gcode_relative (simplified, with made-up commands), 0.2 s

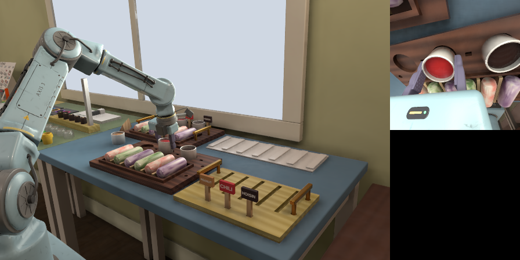R 638 126 49, 19 5 -98, 4 -100 -4, 53. Base. Camera -89 -628 415, 72 63 -29, 65 -76 -5

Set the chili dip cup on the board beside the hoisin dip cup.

G91 G1 X0.8 Y-0.7 Z-3.4 A-0.7 B-1.0 C0.0 S50.2
